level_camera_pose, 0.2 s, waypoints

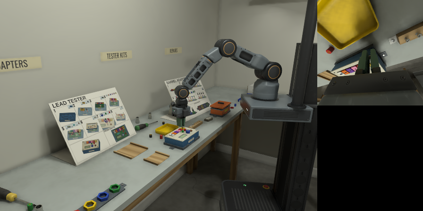R 125 479 1271, -1 100 -3, 83 3 56, 7. Base. Camera 540, 0 28 96, 100 1 0
R531620568499600497583503556007 B500500500

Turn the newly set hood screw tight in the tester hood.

R533620568499600496600501507000
